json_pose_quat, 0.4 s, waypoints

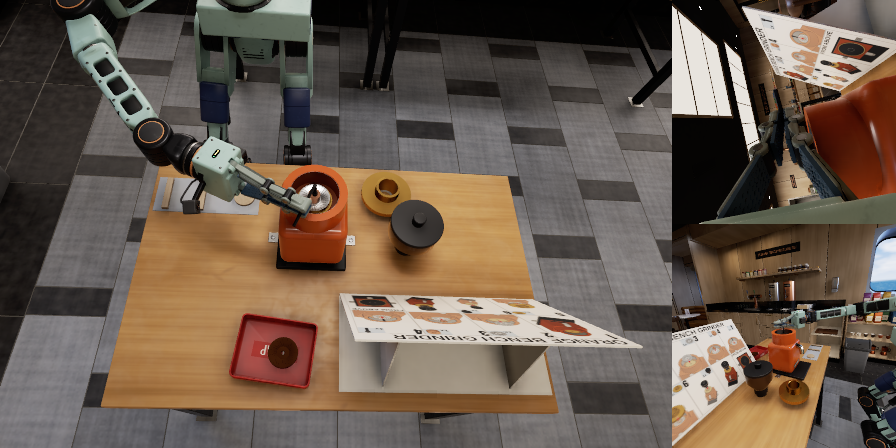R 648 164 230, 41 91 0, 1 -1 -100, 4. Base. Camera 1004 183 850, -46 6 -89, -1 100 8
{"arm": {"position": [0.648, 0.164, 0.230], "rotation": [0.689, -0.693, 0.146, -0.151], "gripper": 0.004}, "base": [0.000, 0.000, 0.000]}

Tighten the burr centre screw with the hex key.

{"arm": {"position": [0.640, 0.154, 0.230], "rotation": [0.668, -0.673, 0.221, -0.228], "gripper": 0.000}}
